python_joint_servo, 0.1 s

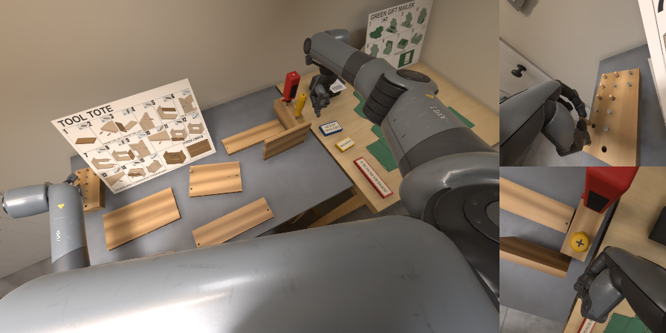R joints 64 39 -65 37 85 -98 9, 574 -353 158, -85 1 -52, 52 1 -85, 0, tips 23 44 80, 24 47 124, 6 44 75, -13 40 67. L joints -13 20 18 98 -2 -62 42, 414 578 62, 1 4 -100, -60 -80 -4, 0, tips 17 -35 107, 25 -54 109, 6 -45 64, -13 -42 58. Torso joints 843. Base. Head -9 62. Camera 113 -10 698, 46 -7 -89, -16 -99 0
right.servo_j([1.122, 0.681, -1.132, 0.641, 1.489, -1.705, 0.149])
right.gripper.move(0.000)
right.move_thumb(0.023, 0.044, 0.080)
right.move_index(0.024, 0.047, 0.124)
right.move_middle(0.006, 0.044, 0.075)
right.move_ring(-0.013, 0.040, 0.067)
left.servo_j([-0.219, 0.355, 0.311, 1.714, -0.039, -1.080, 0.730])
left.gripper.move(0.000)
left.move_thumb(0.017, -0.035, 0.107)
left.move_index(0.025, -0.054, 0.109)
left.move_middle(0.006, -0.045, 0.064)
left.move_ring(-0.013, -0.042, 0.058)
torso.move(0.843)
base.move(0.000, 0.000, 0.000)
head.move(-0.159, 1.089)

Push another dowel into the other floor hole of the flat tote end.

right.servo_j([1.121, 0.682, -1.132, 0.642, 1.490, -1.705, 0.149])
right.move_thumb(0.024, 0.044, 0.080)
left.servo_j([-0.220, 0.363, 0.320, 1.748, -0.026, -1.115, 0.721])
left.move_thumb(0.018, -0.038, 0.106)
left.move_index(0.025, -0.051, 0.107)
left.move_ring(-0.013, -0.041, 0.058)
